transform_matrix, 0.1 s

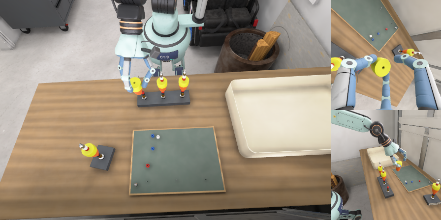R 526 -124 270, 51 -12 -85, 21 -94 26, 46, tips 0 -32 146, 25 15 145, -27 16 147. Base. Camera 842 -24 689, -46 -1 -89, 5 100 -4
matrix: 0.833 0.210 0.513 0.526 0.309 -0.944 -0.116 -0.124 0.460 0.255 -0.851 0.270; gripper: 0.046; thumb: 0.000 -0.032 0.146; index: 0.025 0.015 0.145; middle: -0.027 0.016 0.147
base: 0.000 0.000 0.000

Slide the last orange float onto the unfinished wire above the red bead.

matrix: 0.850 0.201 0.487 0.474 0.294 -0.948 -0.124 -0.126 0.436 0.248 -0.865 0.280; gripper: 0.042; thumb: 0.000 -0.030 0.146; middle: -0.025 0.014 0.146
